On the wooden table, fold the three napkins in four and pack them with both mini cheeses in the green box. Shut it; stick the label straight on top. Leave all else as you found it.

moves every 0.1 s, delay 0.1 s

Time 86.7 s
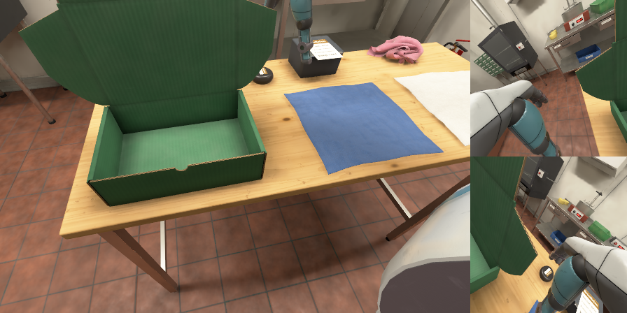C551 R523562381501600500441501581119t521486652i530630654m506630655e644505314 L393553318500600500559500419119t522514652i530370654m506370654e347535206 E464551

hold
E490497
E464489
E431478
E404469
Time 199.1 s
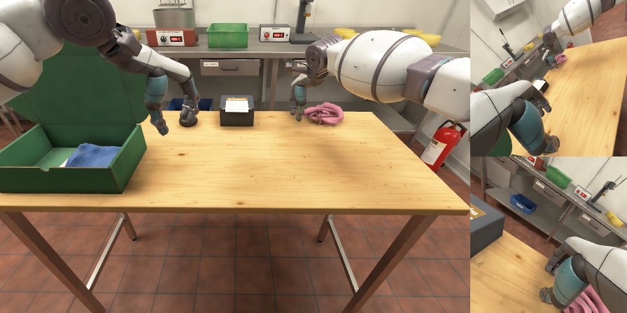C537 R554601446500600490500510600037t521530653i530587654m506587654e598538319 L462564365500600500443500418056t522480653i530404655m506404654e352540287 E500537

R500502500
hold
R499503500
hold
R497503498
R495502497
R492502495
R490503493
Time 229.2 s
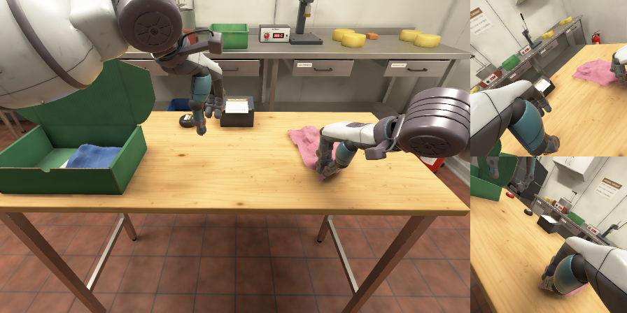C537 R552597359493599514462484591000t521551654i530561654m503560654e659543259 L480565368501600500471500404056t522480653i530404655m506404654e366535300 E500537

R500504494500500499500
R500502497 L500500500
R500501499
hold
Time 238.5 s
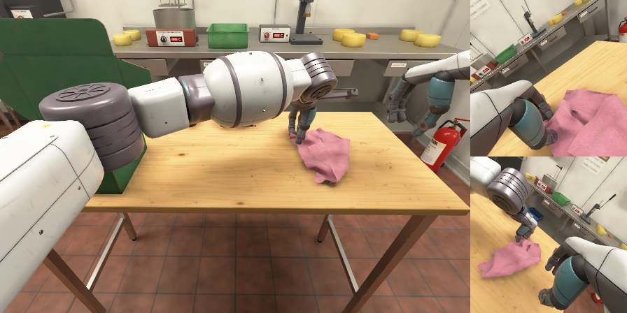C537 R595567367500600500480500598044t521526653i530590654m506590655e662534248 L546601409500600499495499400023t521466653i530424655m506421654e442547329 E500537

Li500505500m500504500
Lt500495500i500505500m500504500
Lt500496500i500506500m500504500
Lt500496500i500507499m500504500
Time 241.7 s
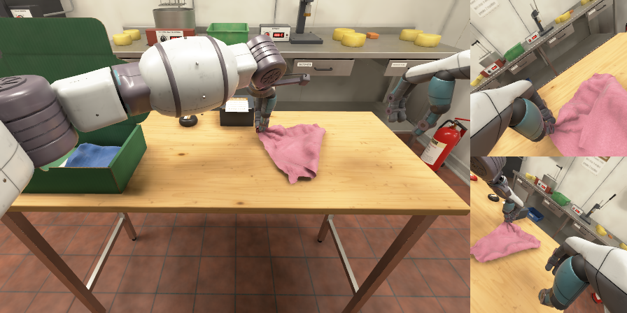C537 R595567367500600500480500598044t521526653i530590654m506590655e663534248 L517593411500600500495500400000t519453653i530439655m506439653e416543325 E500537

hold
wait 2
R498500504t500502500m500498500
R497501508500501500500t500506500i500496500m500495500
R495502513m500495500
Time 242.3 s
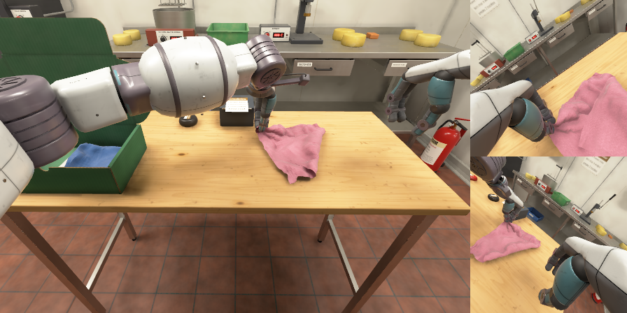C537 R595567368500600500480500598043t522526653i530590654m506589655e662534249 L517593411500600500495500400000t519453653i530439655m506439653e416543326 E500537

R494503516500501500500t500505500i500496500m500495500
R493503520500501500500i500496500
R492504523500502500500t500506498m500498499
R489505527t499500500i500500501m500499500e490496523
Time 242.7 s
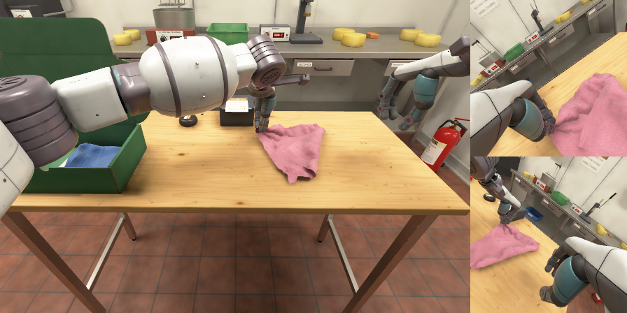C537 R592568376500600499482501598031t522533653i530585654m506583655e659534258 L517593411500600500495500400000t519453653i530439655m506439653e416543325 E500537

R488507530501502500500t499500500i500501500e488496525
R487508531501502500500t500506499i500495499m500497500e486498527
R487509531500502500500t500499500i500498500m500501500e485501528
R487509531501502500500e485500526
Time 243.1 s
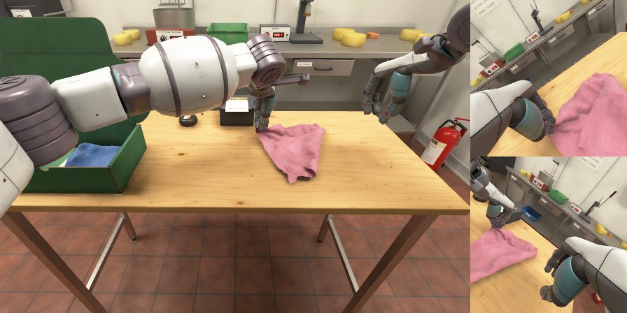C537 R586571388500600499485501599024t521537652i530582654m506581654e652533270 L517593411500600500495500400000t519453653i530439655m506439653e416543325 E500537

R487511530501502499500m500502500
R487511530501502499500
R487512529501503500500
R487513529
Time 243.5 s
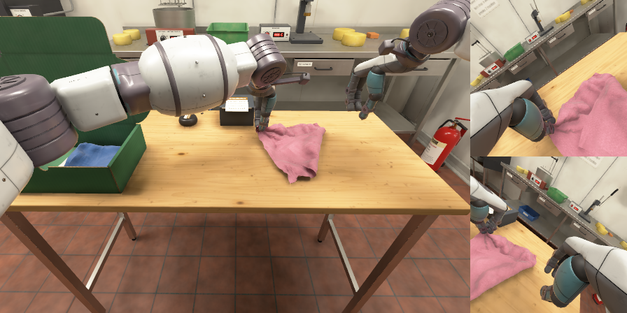C537 R582574400500600499487501599029t521533653i530583655m506583654e647532278 L517592411500600500495500400000t519453653i530439655m506439653e416543325 E500537

R488513529501503500500e481500524
R488514528500504500500
R487514526501504500500
R488515523501504500500
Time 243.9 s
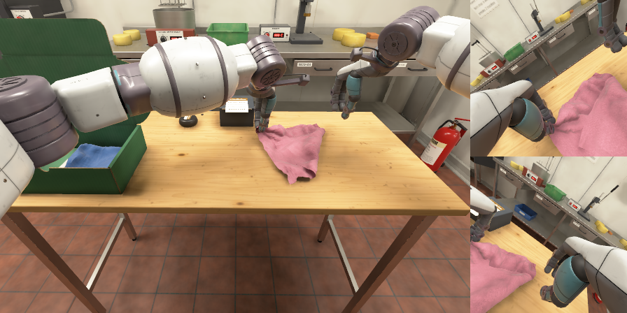C537 R576581412500600499492501600030t521533653i530583655m506583654e639534289 L517593411500600500495500400000t519453653i530439655m506439653e416544325 E500537

R490514521501504499500
R492512517501504499500
R493510513501503500500
R494508510
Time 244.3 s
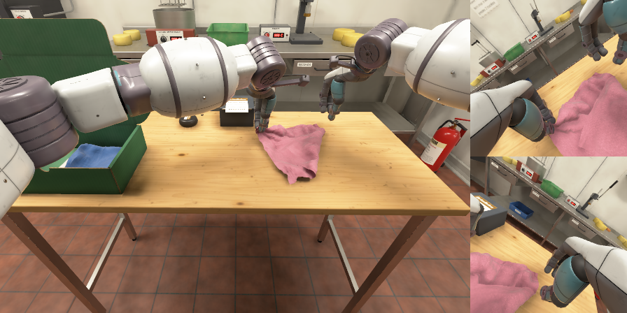C537 R571588422500600500499500600030t521533653i530583655m506583654e630537297 L517593411500600500495500400000t519453653i530439655m506439653e416544325 E500537

R496506507500501500500
R498503504
hold
hold
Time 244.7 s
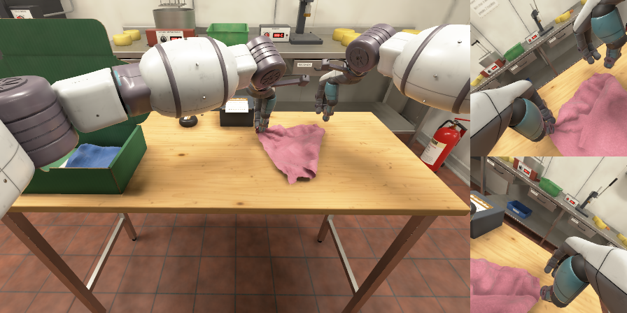C537 R570590425500600500500500600030t521533653i530583655m506583654e628538299 L517593411500600500495500400000t519453653i530439655m506439653e416544325 E500537

hold
R498502501
R496504502
R494507503e496499504
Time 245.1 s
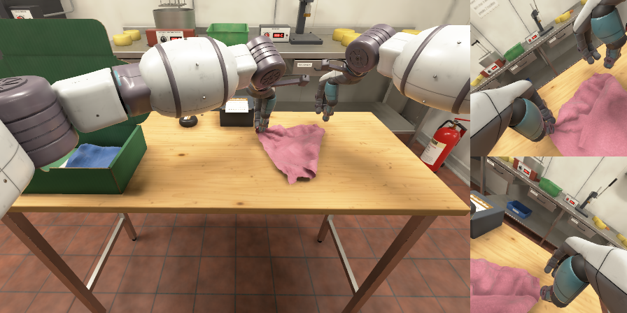C537 R570590425500600500500500600030t521533653i530583655m506583654e628538300 L517593411500600500495500400000t519453653i530439655m506439653e416544326 E500537

R493508504
R492511504
R493512503
R495515501
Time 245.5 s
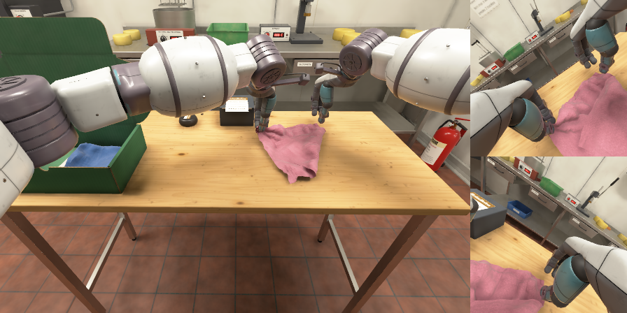C537 R567593426500600500500500600030t521533653i530583655m506583654e626538301 L517593411500600500495500400000t519453653i530439655m506439653e416543325 E500537

R497515501
R499514500
R500512500
R500509499
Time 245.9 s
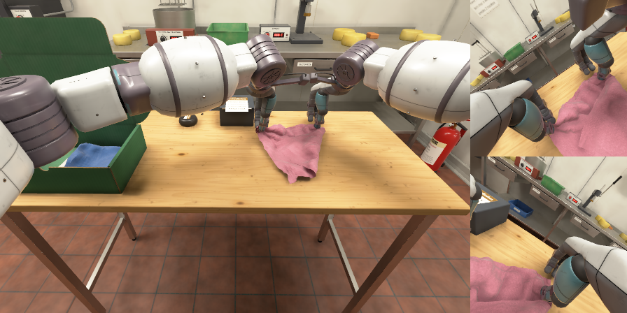C537 R565599427500600500500500600030t521533653i530583655m506583654e625541302 L517593411500600500495500400000t519453653i530439655m506439653e416543325 E500537

R500506499
R500503500
hold
hold
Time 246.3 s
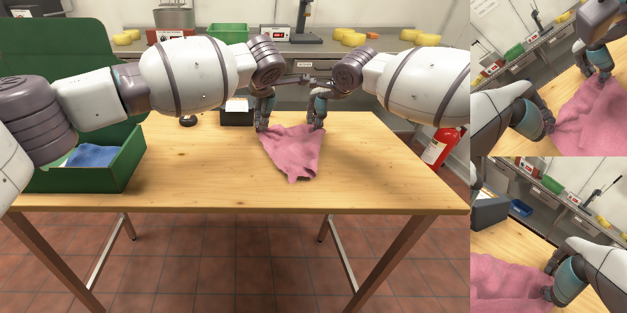C537 R565601427500600500500500600029t521533653i530583655m506583654e625542302 L517593411500600500495500400000t519453653i530439655m506439653e416543326 E500537

Rt500501501i500497500m500499500
Rt500504501i500494500m500495500
Rt500505500
Rt501506500i500494500m500495500
Rt501507500i500494500m500495500
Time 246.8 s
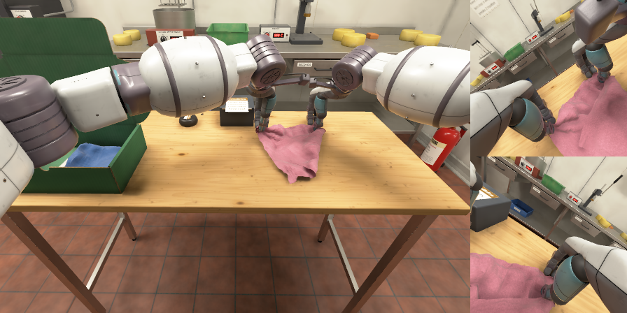C537 R565601427500600500500500600022t521536654i530577655m506579654e625542302 L517593411500600500495500400000t519453653i530439655m506439653e416543326 E500537

Ri500494500m500495500
Rt500506500i500493500m500495500
Rt500507499i500494499m500495500
Rt500507499i500493499m500495500
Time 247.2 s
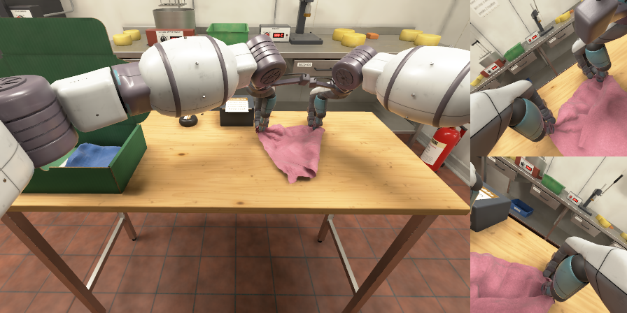C537 R565601427500600500500500600010t521541654i530570655m506573654e625542302 L517593411500600500495500400000t519453653i530439655m506439653e416543326 E500537

Rt500507500i500494500m500495500
Rt500505500m500495500
Rt500506500i500495499m500495500
Rt500508499m500495500
